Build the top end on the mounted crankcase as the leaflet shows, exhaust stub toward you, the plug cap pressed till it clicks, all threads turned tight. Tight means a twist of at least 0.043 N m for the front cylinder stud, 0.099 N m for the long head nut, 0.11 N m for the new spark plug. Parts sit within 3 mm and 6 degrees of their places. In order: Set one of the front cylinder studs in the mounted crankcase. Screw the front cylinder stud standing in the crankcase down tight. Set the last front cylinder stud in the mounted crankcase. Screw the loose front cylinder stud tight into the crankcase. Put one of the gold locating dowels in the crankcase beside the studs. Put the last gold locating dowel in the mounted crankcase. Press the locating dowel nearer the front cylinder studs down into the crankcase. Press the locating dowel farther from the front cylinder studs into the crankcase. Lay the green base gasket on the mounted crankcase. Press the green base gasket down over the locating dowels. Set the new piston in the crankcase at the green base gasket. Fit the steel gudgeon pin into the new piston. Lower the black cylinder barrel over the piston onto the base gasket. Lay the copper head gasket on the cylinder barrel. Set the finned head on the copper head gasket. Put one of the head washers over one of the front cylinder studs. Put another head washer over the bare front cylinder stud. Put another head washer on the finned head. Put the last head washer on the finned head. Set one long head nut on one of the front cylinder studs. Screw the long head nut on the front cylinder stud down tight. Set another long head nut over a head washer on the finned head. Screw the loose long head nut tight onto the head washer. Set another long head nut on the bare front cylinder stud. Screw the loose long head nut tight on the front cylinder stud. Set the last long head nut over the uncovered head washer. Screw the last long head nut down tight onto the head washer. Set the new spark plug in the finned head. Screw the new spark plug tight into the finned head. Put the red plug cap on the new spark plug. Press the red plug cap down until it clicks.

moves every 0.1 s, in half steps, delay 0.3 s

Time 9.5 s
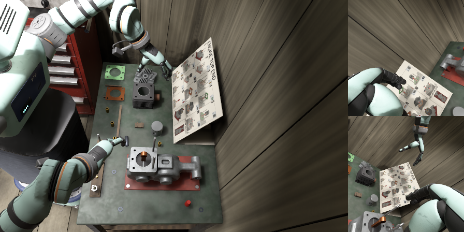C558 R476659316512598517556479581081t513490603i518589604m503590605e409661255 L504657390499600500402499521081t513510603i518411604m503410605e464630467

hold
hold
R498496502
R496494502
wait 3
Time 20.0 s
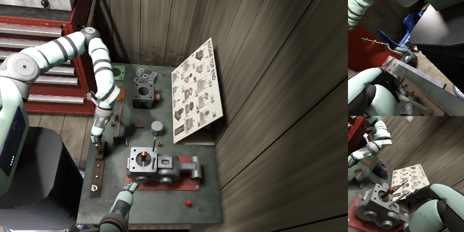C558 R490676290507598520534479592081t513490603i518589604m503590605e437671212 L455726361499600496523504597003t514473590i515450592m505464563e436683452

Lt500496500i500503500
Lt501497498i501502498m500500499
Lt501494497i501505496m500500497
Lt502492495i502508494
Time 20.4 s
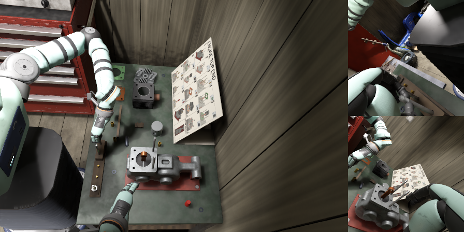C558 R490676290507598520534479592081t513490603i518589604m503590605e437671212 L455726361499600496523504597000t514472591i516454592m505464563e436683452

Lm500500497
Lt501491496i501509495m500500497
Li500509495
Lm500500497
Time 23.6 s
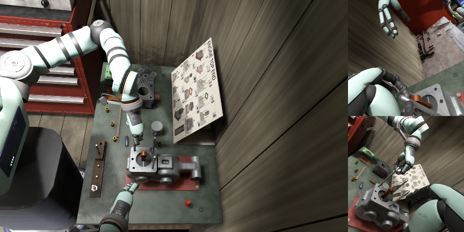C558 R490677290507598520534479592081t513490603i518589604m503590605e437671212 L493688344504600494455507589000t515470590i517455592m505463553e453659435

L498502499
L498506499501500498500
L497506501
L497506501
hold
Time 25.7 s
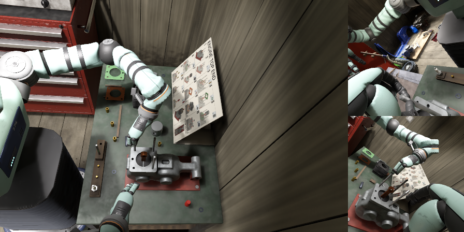C558 R490676290507598520534479592081t513490603i518589604m503590605e437671212 L492691344499600497523503597000t516471590i516454592m505463553e459666427

L497496501498382499500t500502500i499496499
L496496500496384498500
L496494500499384497500t499500500i499497500m500501504
L496494500501382498500t498496500i500503500m500501509
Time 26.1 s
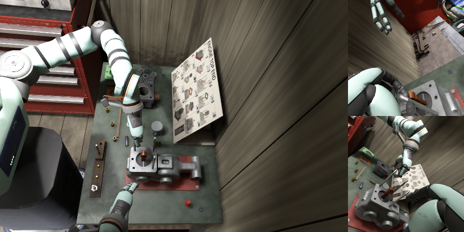C558 R490676290507598520534479592081t513490603i518589604m503590605e437671212 L492692345501600498438502579004t516474590i516450592m505463553e453653433

L496496500501382498500t499494500i501505500
L496496500501382498500
L496496500503382499500t500496500i501505500
L495498502502384501500t500502500i500505500e469416356
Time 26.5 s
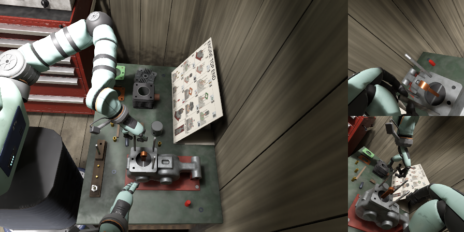C558 R490676290507598520534479592081t513490603i518589604m503590605e437671212 L492692345503600500400503502003t515472591i515449592m505464559e456635416

L495498502502382501500t500499499i500502499e447420342
L496494500503398499500t501493495i501507495m500500498e435440343
L498492499501482498500t502486492i502511492m500500497e458466436
L499494502498570499500t503485491i503512491e494484550
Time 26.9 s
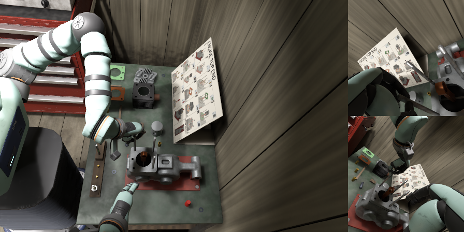C558 R490676289507598520534479592081t513490603i518589604m503590605e437671212 L491692345502600503435503424000t514471591i516454592m505464562e449617386

L499496506498610499500t503486492i503514490m500500497
L500496504500618500500m500500497
L499496502500618500500t502485492
L500496500497620501500i503514490m500500497
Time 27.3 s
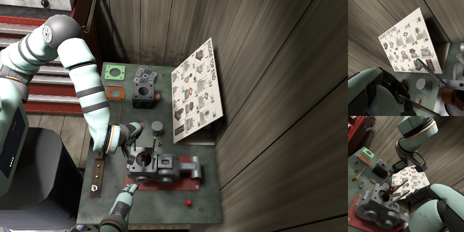C558 R490676289507598520534479592081t513490603i518589604m503590605e437671212 L491692345503600503432504427000t514469590i516454592m505464559e444612388

L500496500497620501500
L500496500498618499500
L500496500499614497500m500500498
L500496500499610497500e509590565
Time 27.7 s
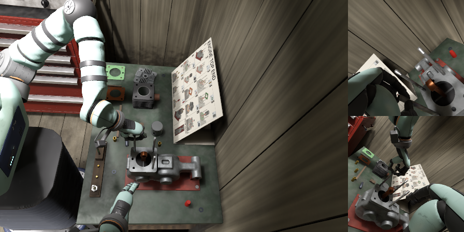C558 R490676290507598520534479592081t513490603i518589604m503590605e437671212 L492692345503600500400503508000t515469590i516454592m505463556e448624418

L501496498498610499500e525610543
L500496500497616501500
L500496500497618501500m500499499
L499496497498618499500
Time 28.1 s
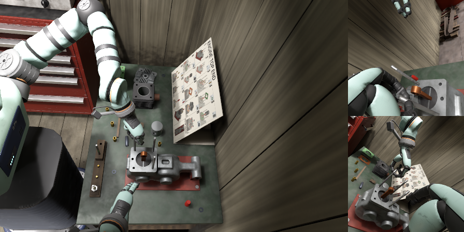C558 R490676290507598520534479592081t513490603i518589604m503590605e437671212 L492692345502600498439503580000t515469590i515454592m505463554e450643433

L496496498498620499500
L496494498497612501500t501488493i503513491e546550409
L496496498497540501500t500495498i501506497e519544460
L497496501498446499500t500501500i500499500
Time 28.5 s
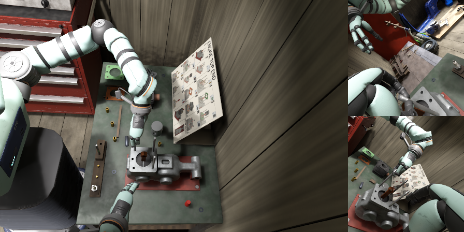C558 R490676290507598520534479592081t513490603i518589604m503590605e437671212 L492692344499600497523503597000t515469590i515454592m505463553e460658424

L498496506501396498500
L499496506501384498500t500502500i500497500
L498496504498382499500t500502499i500497499
L499498502498384499500t500504499i499496499
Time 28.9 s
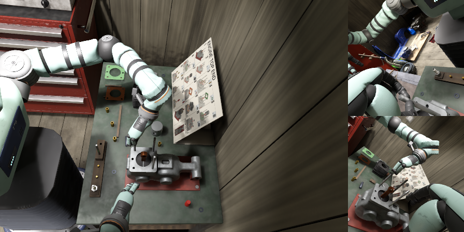C558 R490677290507598520534479592081t513490603i518589604m503590605e436671212 L492692344499600497527503596000t515470591i515453592m505462553e458661427

L497498503498384499500t500503500i499496500m500500501
L497496503498382499500t500501500m500501504
L497494501498382499500i500499500m500502506
L497496501500382500500t499498500i500502500m500501509
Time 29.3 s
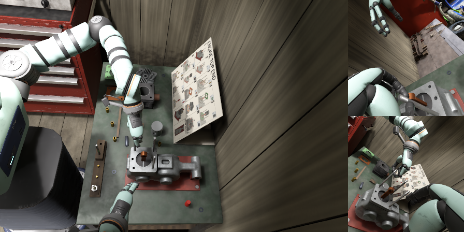C558 R490676290507598520534479592081t513490603i518589604m503590605e436671212 L492692345502600498442503582004t515473590i515449592m505462553e452648433

L497496501501382498500t500494500i501505500m500500506
L497496501503382499500t500495500i501505500
L496496500503382499500i501505500
L496496500504382500500t500502500i501505500e476432354
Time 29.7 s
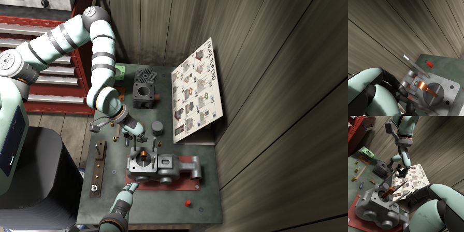C558 R490676290507598520534479592081t513490603i518589604m503590605e437671212 L492692345503600499400503507004t515473590i515448592m505464560e454631417

L495496502504382502500t500501499i500502499e461442348
L495496502502388501500t501494496i501506495m500500499e449458347
L496494498501462498500t502487493i502510492m500500497e462472422
L498492499499552497500t502485492i502512492
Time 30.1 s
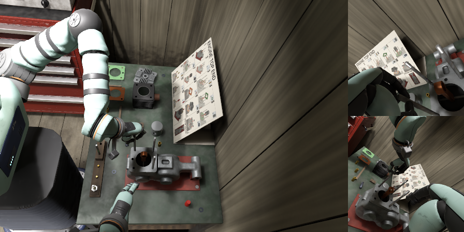C558 R490677289507598520534479592081t513490603i518589604m503590605e437671212 L491692345502600503432504427000t515471591i516454593m505464562e448616386

L498492504500566500500m500500497
L498494504500532500500t502486492i503514491m500500497
Li503514490
L498494499m500500497
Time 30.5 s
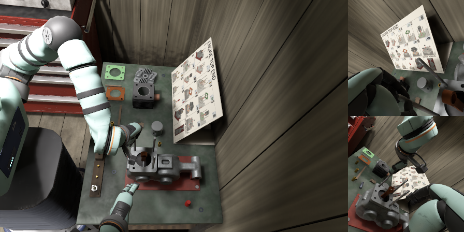C558 R490676289507598520534479592081t513490603i518589604m503590605e437671212 L491692345503600503439504421000t515469590i516454592m505464560e444612383

hold
hold
L498494504499550502500m500500498
L499494502499598502500
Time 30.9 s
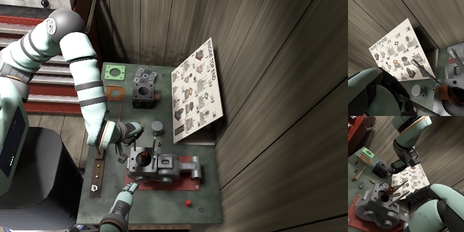C558 R490677289507598520534479592081t513490603i518589604m503590605e437671212 L492692345503600503433505425000t515469590i516454592m505463556e444612384

L498494504500616500500
L499494502500616500500m500499498
L500494500500616500500
L500494500498616499500
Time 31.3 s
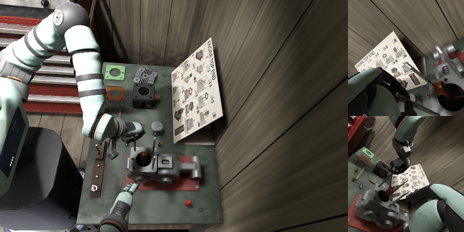C558 R490676290507598520534479592081t513490603i518589604m503590605e437671212 L492692345503600502407504464000t515469590i515454592m505463554e447616404

L498494499497614501500
L498494499497610501500e505582563
Re504504502 L498494499498610499500e523608543
L498494499498614499500
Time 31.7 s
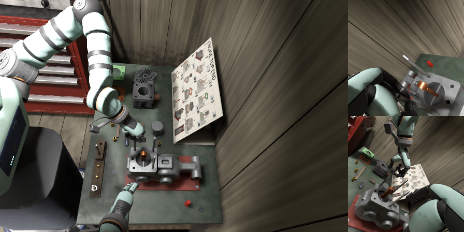C558 R490676290507598520534479592081t513490603i518589604m503590605e436671212 L492692345503600499413503549000t515469590i515454592m505462553e448632428

L498494499499616502500
L496494498498618504500
L496494498497620503500
L494492498497612503500t501488493i503513491e549548408
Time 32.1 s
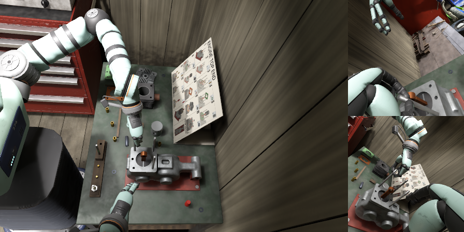C558 R490676290507598520534479592081t513490603i518589604m503590605e436671211 L492692344502600498479503598000t516469590i515454592m505462552e454652431

L496494500497538501500t500495498i501506497e522540459
L497494501500446500500t500501500i500499500
L496494505502396501500
L498496506500382500500t500502500i500498500
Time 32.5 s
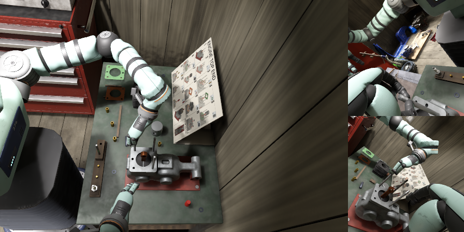C558 R490677289507598520534479592081t513490603i518589604m503590605e437671212 L492692344498600496555504584000t516469591i515454592m505462552e462662419

L499496502498382499500t500503499i500498499
L497496501497382501500t500505500i499496499
L496498500497382501500t499503500i499495499m500501504
L496498500498384499500i499497499m500502506
